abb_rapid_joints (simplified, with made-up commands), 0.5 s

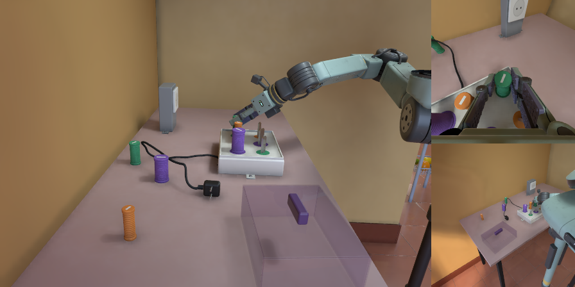R joints 85 102 -83 139 -127 70 79, 717 -126 106, 76 -19 -62, -24 -97 0, 30. Torso joints 580. Base. Camera 475 840 395, 29 -89 -35, -95 -32 3
MoveAbsJ [85.4,102.4,-82.9,138.5,-127.1,69.6,79.0], v10, fine, tool0;
g_MoveTo 30.3;
Set_torso [580.2];
Set_base [0.0,0.0,0.0];

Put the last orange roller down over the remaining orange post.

MoveAbsJ [85.7,102.9,-81.7,138.6,-125.8,69.8,78.6], v10, fine, tool0;
g_MoveTo 39.5;
Set_base [0.0,-0.2,0.0];
